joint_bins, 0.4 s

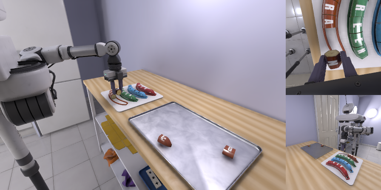R joints -93 100 78 125 75 94 48, 575 187 82, 0 0 -100, 99 15 0, 33. Torso joints 569. Base. Camera 326 -458 379, 49 76 -43, 84 -55 -2

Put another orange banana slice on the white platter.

117 121 135 119 138 128 156 75 128 128 128 128
